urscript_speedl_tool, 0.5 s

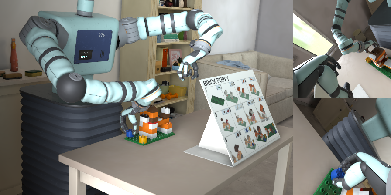R -44 434 1357, 11 99 13, -76 0 65, 24, tips 13 19 104, 18 56 105, 4 56 105. L 159 226 1330, 0 100 0, 70 0 71, 28, tips 13 -12 91, 13 -67 92, 5 -37 62. Base. Camera 467, 1 22 98, 100 -5 0

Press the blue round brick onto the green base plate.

speedl(in_tool([0.001, -0.002, 0.004, 0.01, 0.02, -0.02]), a=5) # right
rq_move(225) # right
set_thumb([0.000, 0.000, 0.000]) # right
set_index([0.000, 0.000, 0.000]) # right
set_middle([0.000, 0.000, 0.000]) # right
speedl(in_tool([0.000, 0.000, 0.000, 0.00, 0.00, 0.00]), a=5) # left
rq_move(167) # left
set_thumb([0.000, 0.000, 0.000]) # left
set_index([0.000, 0.000, 0.000]) # left
set_middle([0.000, 0.000, 0.000]) # left
set_base([0.000, 0.000, 0.000])
